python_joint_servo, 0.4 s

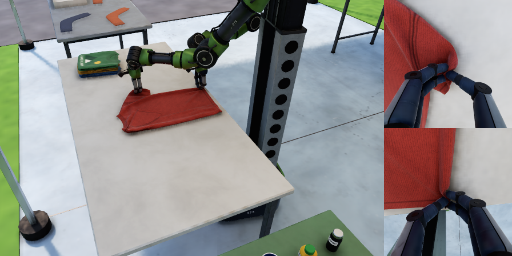R joints -20 -31 120 38 -84 96, 240 -99 21, 0 -3 -100, 19 -98 3, 0, tips 0 -7 145, 12 5 147, -12 3 147. L joints -28 28 59 34 -62 120, 578 -111 33, 0 -1 -100, 20 -98 1, 0, tips 0 5 140, 12 -8 144, -12 -7 144. Torso joints 668. Base. Camera 583 1340 912, -16 -77 -62, -98 20 0
right.servo_j([-0.342, -0.540, 2.100, 0.658, -1.471, 1.683])
right.gripper.move(0.000)
right.move_thumb(0.000, -0.007, 0.145)
right.move_index(0.012, 0.005, 0.147)
right.move_middle(-0.012, 0.003, 0.147)
left.servo_j([-0.495, 0.483, 1.025, 0.601, -1.088, 2.093])
left.gripper.move(0.000)
left.move_thumb(0.000, 0.005, 0.140)
left.move_index(0.012, -0.008, 0.144)
left.move_middle(-0.012, -0.007, 0.144)
torso.move(0.668)
base.move(0.000, 0.000, 0.000)

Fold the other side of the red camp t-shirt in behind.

right.servo_j([-0.457, -0.531, 2.137, 0.570, -1.456, 1.812])
right.move_thumb(0.000, 0.023, 0.126)
right.move_index(0.012, -0.021, 0.132)
right.move_middle(-0.012, -0.021, 0.132)
left.servo_j([-0.453, 0.437, 1.192, 0.640, -1.185, 2.108])
left.move_thumb(0.000, -0.014, 0.129)
left.move_index(0.012, 0.009, 0.135)
left.move_middle(-0.012, 0.009, 0.136)
